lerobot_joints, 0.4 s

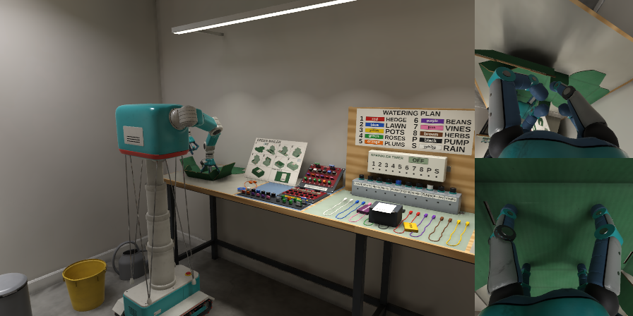R joints 81 2 -113 48 106 -54 10, 473 0 862, 0 0 -100, 65 76 0, 126, tips 0 -73 123, 73 0 122, 0 73 123, -73 0 123. L joints 49 43 -43 84 -107 85 108, 515 227 995, 4 -26 -96, 37 90 -23, 6, tips 0 0 123, 19 0 91, 0 -20 91, -19 0 91. Torso joints 590. Base. Camera -1204 -1672 1454, 75 63 -20, 64 -77 -2
{"right_j1.pos": 81.1, "right_j2.pos": 1.8, "right_j3.pos": -112.6, "right_j4.pos": 47.9, "right_j5.pos": 106.3, "right_j6.pos": -54.3, "right_j7.pos": 9.7, "right_grip.pos": 100, "right_thumb_x.pos": 0.0, "right_thumb_y.pos": -73.1, "right_thumb_z.pos": 123.2, "right_index_x.pos": 73.0, "right_index_y.pos": 0.0, "right_index_z.pos": 122.4, "right_middle_x.pos": 0.0, "right_middle_y.pos": 72.8, "right_middle_z.pos": 122.7, "right_ring_x.pos": -72.8, "right_ring_y.pos": 0.0, "right_ring_z.pos": 123.2, "left_j1.pos": 48.9, "left_j2.pos": 42.7, "left_j3.pos": -43.0, "left_j4.pos": 83.6, "left_j5.pos": -107.0, "left_j6.pos": 85.0, "left_j7.pos": 107.5, "left_grip.pos": 5, "left_thumb_x.pos": 0.0, "left_thumb_y.pos": -0.1, "left_thumb_z.pos": 123.3, "left_index_x.pos": 19.4, "left_index_y.pos": 0.0, "left_index_z.pos": 90.8, "left_middle_x.pos": 0.0, "left_middle_y.pos": -19.6, "left_middle_z.pos": 90.8, "left_ring_x.pos": -19.3, "left_ring_y.pos": 0.0, "left_ring_z.pos": 91.3, "t1.pos": 589.6, "forward.pos": 0.0, "left.pos": 0.0, "turn_left.pos": 0.0}

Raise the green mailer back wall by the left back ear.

{"right_j1.pos": 79.1, "right_j2.pos": 0.4, "right_j3.pos": -113.2, "right_j4.pos": 45.2, "right_j5.pos": 105.9, "right_j6.pos": -53.5, "right_j7.pos": 8.5, "right_grip.pos": 93, "right_thumb_x.pos": 0.0, "right_thumb_y.pos": -66.0, "right_thumb_z.pos": 125.2, "right_index_x.pos": 64.0, "right_index_y.pos": 0.0, "right_index_z.pos": 126.4, "right_middle_x.pos": 0.0, "right_middle_y.pos": 70.6, "right_middle_z.pos": 123.6, "right_ring_x.pos": -66.6, "right_ring_y.pos": 0.0, "right_ring_z.pos": 125.5, "left_j1.pos": 61.1, "left_j2.pos": 29.0, "left_j3.pos": -55.4, "left_j4.pos": 70.0, "left_j5.pos": -119.3, "left_j6.pos": 84.6, "left_j7.pos": 98.2, "left_grip.pos": 5, "left_thumb_x.pos": 0.0, "left_thumb_y.pos": 0.4, "left_thumb_z.pos": 123.4, "left_index_x.pos": 19.3, "left_index_y.pos": 0.0, "left_index_z.pos": 90.6, "left_middle_x.pos": 0.0, "left_middle_y.pos": -19.7, "left_middle_z.pos": 90.5, "left_ring_x.pos": -19.4, "left_ring_y.pos": 0.0, "left_ring_z.pos": 91.6, "t1.pos": 588.8, "forward.pos": 0.0, "left.pos": 0.0, "turn_left.pos": 0.0}
